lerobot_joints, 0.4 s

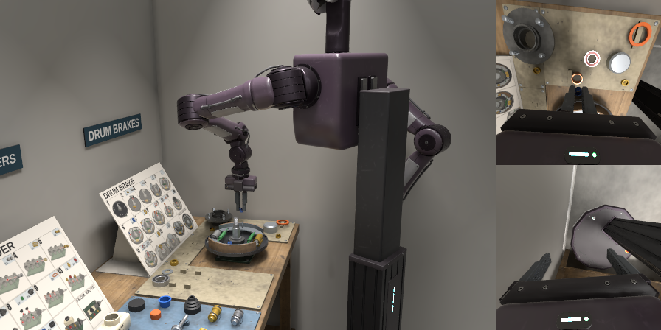R joints -56 1 1 91 0 -35 135, 26 -234 726, 0 -1 -100, -71 71 -1, 110. L joints 76 23 -107 96 -68 -15 100, 408 65 964, 1 0 -100, -88 -48 -1, 13. Torso joints 924. Base. Camera -675 1167 1502, 67 -70 -24, -73 -68 -2
{"right_j1.pos": -56.0, "right_j2.pos": 0.6, "right_j3.pos": 0.5, "right_j4.pos": 91.4, "right_j5.pos": -0.4, "right_j6.pos": -35.2, "right_j7.pos": 135.5, "right_grip.pos": 100, "left_j1.pos": 76.2, "left_j2.pos": 23.2, "left_j3.pos": -107.2, "left_j4.pos": 95.5, "left_j5.pos": -68.2, "left_j6.pos": -15.4, "left_j7.pos": 100.3, "left_grip.pos": 11, "t1.pos": 924.2, "forward.pos": 0.0, "left.pos": 0.0, "turn_left.pos": 0.0}

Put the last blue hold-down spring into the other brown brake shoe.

{"right_j1.pos": -56.3, "right_j2.pos": 0.6, "right_j3.pos": 0.6, "right_j4.pos": 91.9, "right_j5.pos": -0.4, "right_j6.pos": -35.6, "right_j7.pos": 135.5, "right_grip.pos": 100, "left_j1.pos": 77.7, "left_j2.pos": 35.5, "left_j3.pos": -109.8, "left_j4.pos": 111.9, "left_j5.pos": -68.2, "left_j6.pos": -19.6, "left_j7.pos": 103.4, "left_grip.pos": 0, "t1.pos": 922.2, "forward.pos": -0.1, "left.pos": 0.0, "turn_left.pos": 0.0}
